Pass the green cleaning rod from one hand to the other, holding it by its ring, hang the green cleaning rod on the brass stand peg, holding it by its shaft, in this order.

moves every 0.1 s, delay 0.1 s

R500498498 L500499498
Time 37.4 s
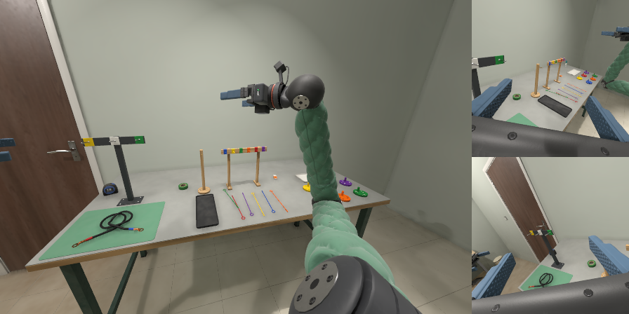C519 R498495386417507555556517581110e598598388 L364524342565507575575510434110e331597201

Re505501498
Re514497494
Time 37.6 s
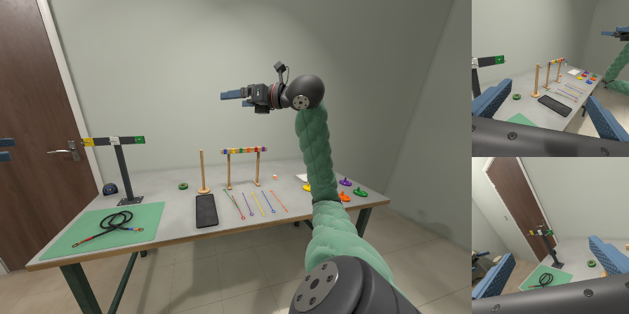C519 R498495386417507555556517581110e599597388 L363524342565507575575510434110e331597201

R501499498e519494491 L501498498
Re521493490
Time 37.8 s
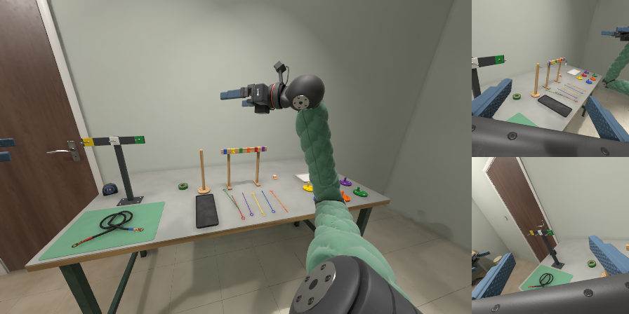C519 R498495386417507555556517581110e603596386 L364524342565507575575510434110e331597201

Re518493491
Re518492491
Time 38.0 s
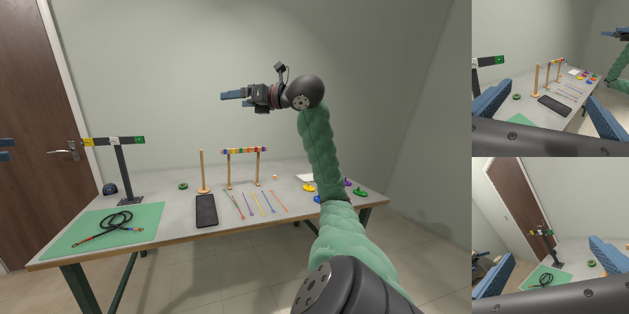C519 R498495386417507555556518581110e607594384 L364523342565507575575510434110e331597201

Re517492491
R500498498e517492491
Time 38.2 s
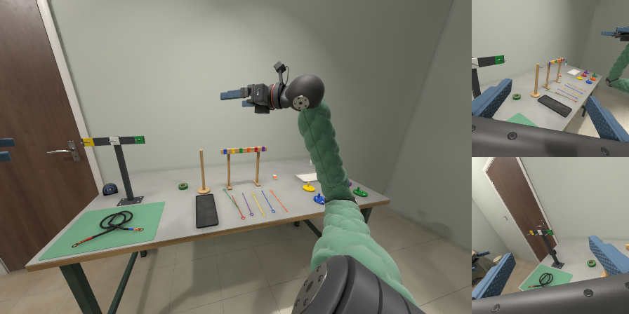C519 R498495386417507555556517581110e611593383 L364523342565507575575510434110e331597201

Re517492491
Re514493492
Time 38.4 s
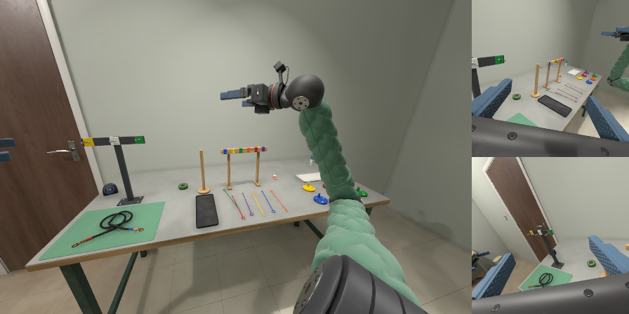C519 R498495386417507555556517581110e613592382 L364524342565507575575510434110e331597201

Re513493493
Re513493493
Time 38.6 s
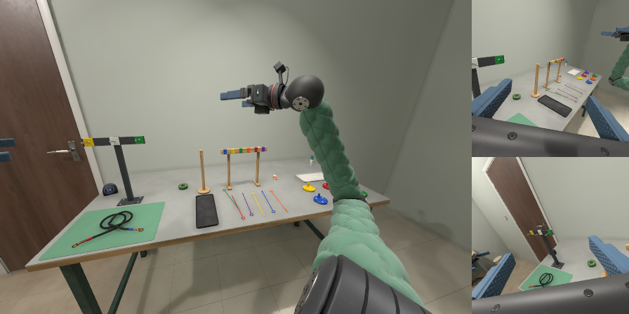C519 R498495386417507555556518581110e616590380 L364524342565507575575510434110e331597201

Re512493493
Re512493493
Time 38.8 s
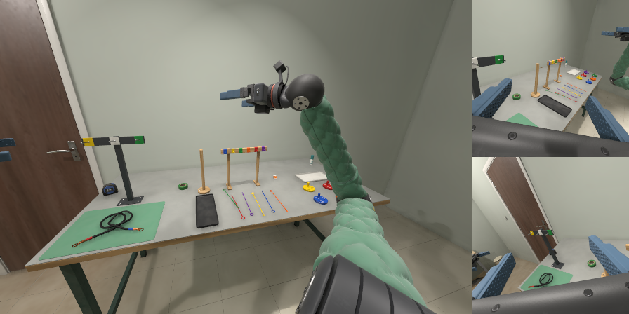C519 R498495386417507555556518581110e619588378 L364523342565507575575510434110e331597202

Re511493493
Re511492493
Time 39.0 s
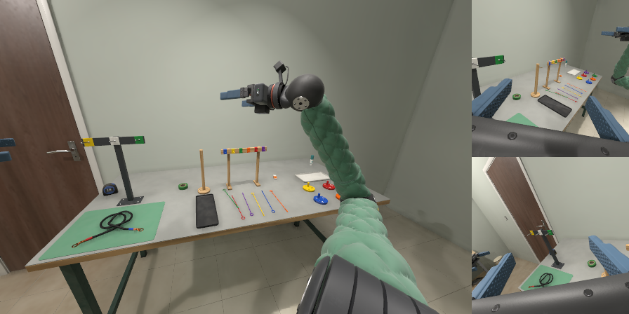C519 R498495386417507555556518581110e622587377 L364524342565507575575510434110e331597202

Re510493494
Re509493494
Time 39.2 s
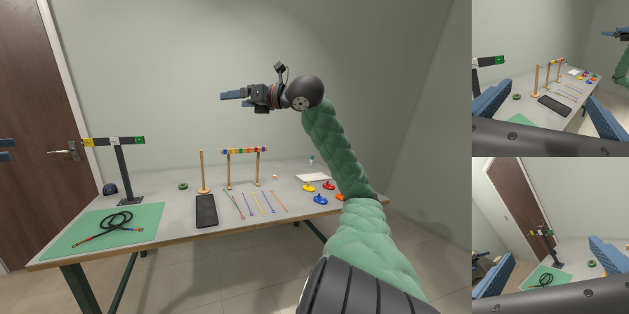C519 R498495386417507555556517581110e624585375 L364523342565507575575510434110e331597202

Re509493494
Re509493494
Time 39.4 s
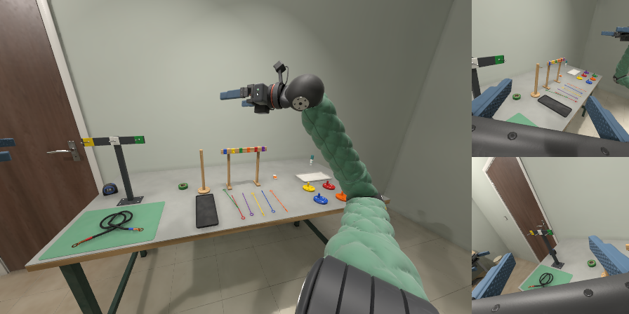C519 R498495386417507555556518581110e624584375 L363523342565507575575510434110e331597202

Re507494495
Re507493495
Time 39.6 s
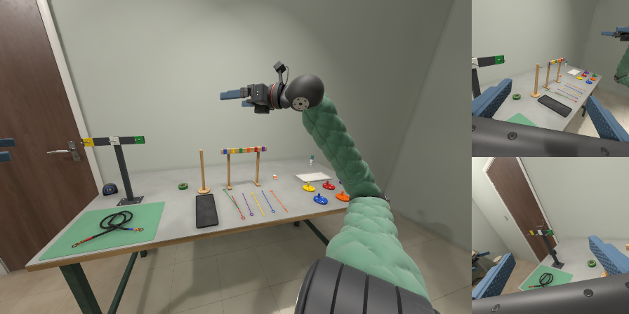C519 R498495386417507555556518581110e627583373 L363523342565507575575510434110e331597202

Re509493494
hold
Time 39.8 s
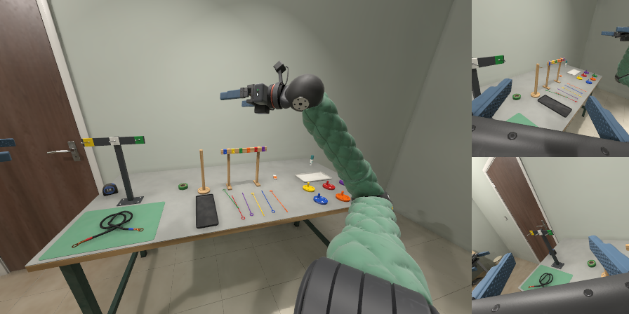C519 R498495386417507555556518581110e628582372 L363524342565507575575510434110e331597202

Re507493495
Re508492494
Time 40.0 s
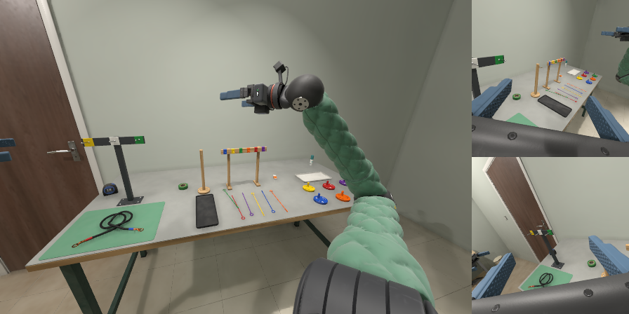C519 R498495386417507555556518581110e629581371 L363523342565507575575510434110e331597202

hold
hold
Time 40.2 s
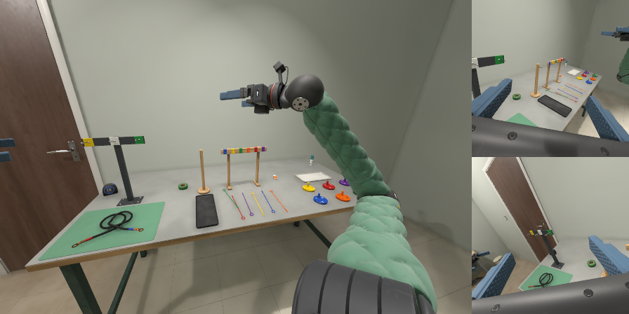C519 R498495386417507555556517581110e631579370 L363524342565507575575510434110e331597202

hold
R499509506499502499460 L500499499504500505500
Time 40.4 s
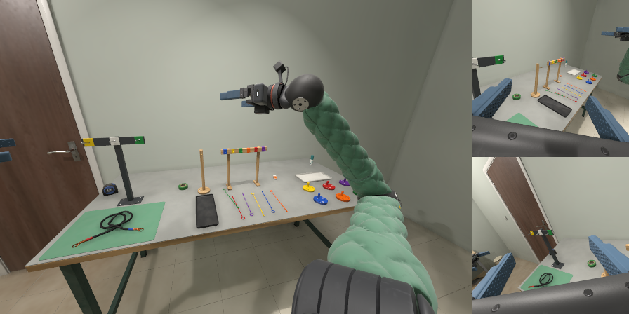C519 R498495386417507555556517581110e631580370 L363524342565507575575510434110e331597202

R498521514498504497460 L500498498509501510500
R496534523498506496460 L500498498514502516500
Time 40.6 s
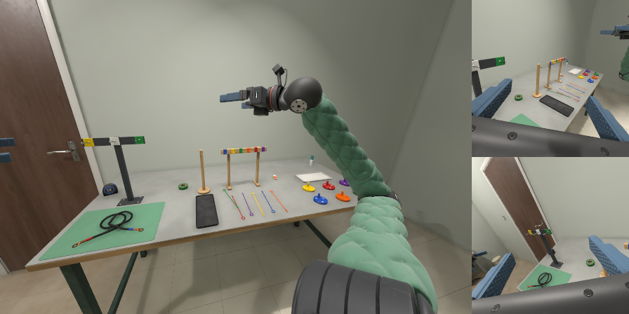C519 R498500389419510558558518579105e632581369 L363524342565507575573519435110e331598203

R495542528497507495460e507511491 L500499499519502521500
R494548532496508495472e508510490 L500499499523502525500
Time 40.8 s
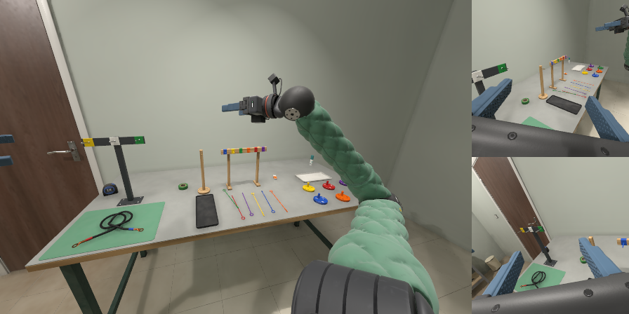C519 R497508395422513561563517576065e633584367 L363524342565507575568538437110e332600204

R494548532495508494500e506506493 L500498498524503528500
R494547530496508494500e506503494 L500498498525503529500
